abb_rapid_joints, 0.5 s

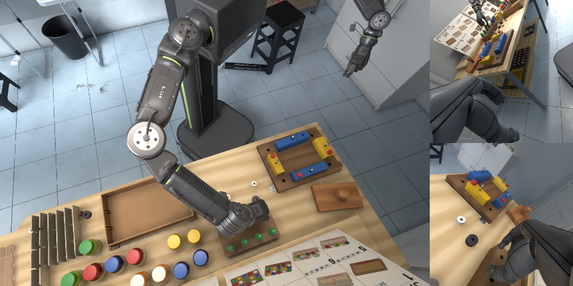R joints 67 69 -88 76 126 -53 -76, 505 -383 59, 1 1 -100, 44 90 1, 18, tips 13 18 104, 13 61 105, 5 36 62, -8 34 56, -18 33 50. L joints 87 74 -112 85 132 -54 -86, 458 380 76, 0 1 -100, -25 97 1, 50, tips 13 -8 105, 20 -71 105, 5 -70 106, -8 -34 55, -18 -33 50. Torso joints 676. Base. Camera 497 -561 845, -29 33 -90, 76 65 -1
T_ROB_R: MoveAbsJ [67.0,68.6,-88.4,76.0,126.0,-52.6,-76.4], vmax, fine, tool0;
T_ROB_R: g_MoveTo 18.0;
T_ROB_R: Set_thumb [12.7,18.1,104.4];
T_ROB_R: Set_index [12.8,61.1,104.8];
T_ROB_R: Set_middle [5.3,36.2,62.2];
T_ROB_R: Set_ring [-8.3,33.6,55.7];
T_ROB_R: Set_little [-17.7,33.2,50.0];
T_ROB_L: MoveAbsJ [86.7,74.1,-112.3,85.3,132.5,-54.2,-86.1], vmax, fine, tool0;
T_ROB_L: g_MoveTo 50.2;
T_ROB_L: Set_thumb [12.5,-7.6,104.9];
T_ROB_L: Set_index [19.5,-70.5,105.4];
T_ROB_L: Set_middle [5.2,-70.3,105.8];
T_ROB_L: Set_ring [-8.2,-34.0,55.2];
T_ROB_L: Set_little [-17.5,-33.1,50.1];
Set_torso [675.5];
Set_base [0.0,0.0,0.0];

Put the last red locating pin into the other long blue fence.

T_ROB_R: MoveAbsJ [64.9,71.3,-86.8,59.2,134.7,-63.5,-92.2], vmax, fine, tool0;
T_ROB_R: g_MoveTo 17.7;
T_ROB_R: Set_thumb [12.8,17.5,104.4];
T_ROB_R: Set_index [12.7,60.8,104.9];
T_ROB_R: Set_middle [5.3,36.2,61.9];
T_ROB_R: Set_ring [-8.4,33.7,55.0];
T_ROB_R: Set_little [-17.5,33.2,50.2];
T_ROB_L: MoveAbsJ [86.5,74.0,-112.3,85.1,132.6,-54.1,-86.3], vmax, fine, tool0;
T_ROB_L: g_MoveTo 50.6;
T_ROB_L: Set_thumb [12.6,-7.7,105.0];
T_ROB_L: Set_index [19.5,-70.2,105.4];
T_ROB_L: Set_middle [5.1,-70.0,105.8];
T_ROB_L: Set_ring [-8.2,-34.0,54.9];
T_ROB_L: Set_little [-17.3,-33.1,50.3];
Set_torso [676.8];
